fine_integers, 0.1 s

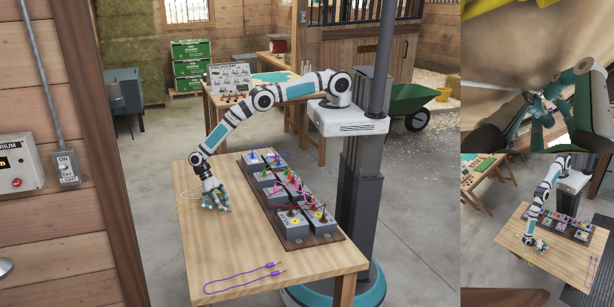R 619 217 -7, -40 44 -81, -54 60 59, 32, tips 0 28 100, 26 -8 109, 14 17 149, -14 18 149, -26 -8 108. Base. Camera 560 1564 891, 0 -91 -42, -100 2 -5
61874,21710,-673,10071,-25990,-8508,3199,0,2771,10035,2559,-794,10872,1367,1722,14860,-1372,1756,14880,-2575,-848,10839,0,0,0

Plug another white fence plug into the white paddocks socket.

61910,21669,-825,10070,-26007,-8479,1610,0,2758,9985,2563,-819,10884,839,1148,14598,-875,1247,14632,-2575,-844,10874,-3,-6,-1
